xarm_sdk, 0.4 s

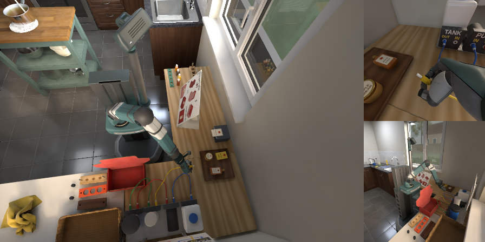R 425 466 805, -22 60 -77, 95 -5 -30, 0, tips 17 40 107, 19 49 108, 7 45 63. Base. Camera 640 282 2037, -43 12 -89, 15 99 6
arm.set_servo_cartesian([424.9, 466.3, 804.9, -158.4, -34.0, 74.7])
arm.set_gripper_position(0)
arm.move_thumb(16.7, 39.5, 106.6)
arm.move_index(19.4, 49.5, 107.7)
arm.move_middle(6.8, 44.9, 63.1)
base.move(0.0, 0.0, 0.0)

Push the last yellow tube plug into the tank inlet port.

arm.set_servo_cartesian([395.2, 460.0, 777.5, -176.5, -40.4, 96.1])
arm.move_thumb(18.7, 48.5, 101.6)
arm.move_index(21.4, 40.5, 101.7)
arm.move_middle(6.8, 45.7, 62.8)
base.move(0.1, 0.0, 0.0)
